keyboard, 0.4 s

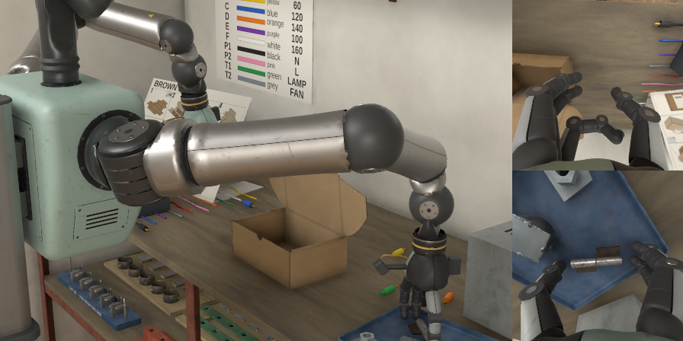R 298 718 1359, 0 100 -1, -7 1 100, 98, tips 0 -59 145, 23 57 146, 0 57 147, -23 90 138. L -118 555 1815, 13 99 8, -53 0 85, 44, tips 0 30 147, 23 -31 146, 0 -31 147, -23 23 93. Base. Camera 1591, 0 30 96, 100 1 0

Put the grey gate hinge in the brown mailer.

R> x38 thumb 0 21 0 middle 0 -23 0
